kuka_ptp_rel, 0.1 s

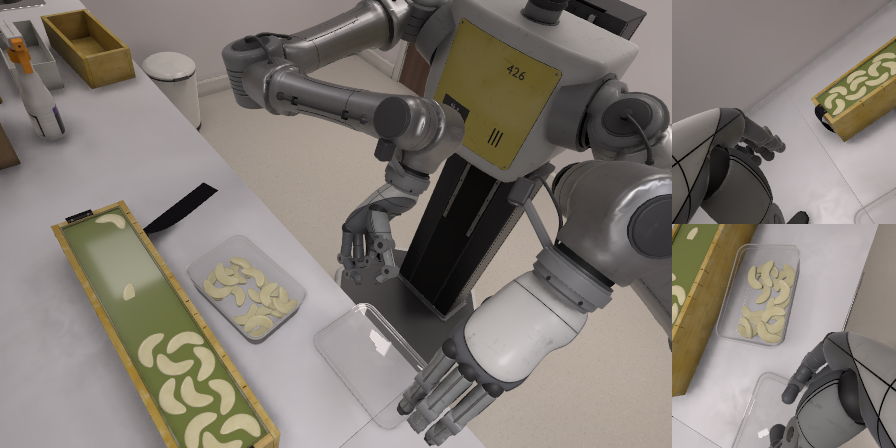R joints 79 20 -57 105 -125 100 14, 534 145 119, 47 69 -55, 15 -67 -72, 12, tips 16 31 122, 18 71 123, 7 47 80, -11 44 71. L joints 47 64 -18 128 62 -102 55, 595 318 208, 0 0 -100, -100 0 0, 104, tips 9 10 133, 25 -112 135, 7 -113 135, -11 -113 131. Torso joints 690. Camera 856 344 632, -51 -45 -74, -76 63 14

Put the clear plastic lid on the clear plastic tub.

R: PTP_REL {A1 0.58, A2 -2.11, A3 -1.26, A4 0.31, A5 -0.06, A6 -0.36, A7 9.58}
R: GRIP(11.6)
L: PTP_REL {A1 -0.06, A2 -0.04, A3 -0.06, A4 0.02, A5 -0.10, A6 0.04, A7 0.01}
